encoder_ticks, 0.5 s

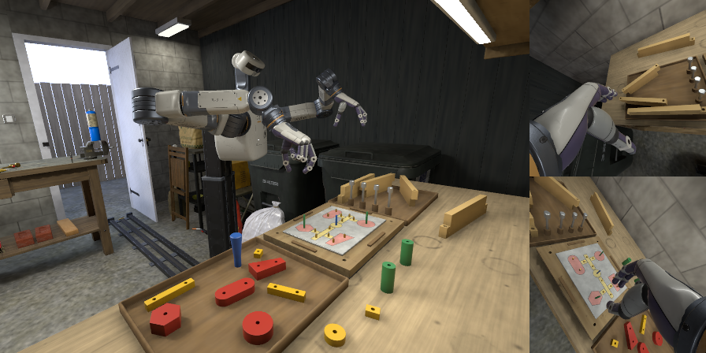R joints 62 112 -55 128 89 -56 24, 388 -443 215, 0 0 -100, 100 0 0, 35, tips 15 21 124, 24 71 126, 6 71 125, -10 40 66, -21 39 60. L joints 97 26 -68 107 66 -104 74, 528 46 314, 0 0 -100, -100 0 0, 96, tips 15 12 123, 21 -106 124, 4 -106 125, -13 -107 122, -28 -104 102. Torso joints 692. Base. Camera 533 -1194 384, -30 92 -24, 95 30 -4
2752,3323,1418,3507,3064,1416,2316,35,15,21,124,24,71,126,6,71,125,-10,40,66,-21,39,60,3151,2339,1271,3270,2798,861,2884,96,15,12,123,21,-106,124,4,-106,125,-13,-107,122,-28,-104,102,692,0,0,2048

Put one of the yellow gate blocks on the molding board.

2741,3407,1181,3418,3117,1639,2088,31,15,24,124,24,70,125,6,70,125,-10,41,66,-21,40,60,3151,2339,1271,3269,2798,860,2884,96,15,12,123,21,-106,124,4,-106,125,-13,-107,122,-28,-104,102,692,0,0,2048
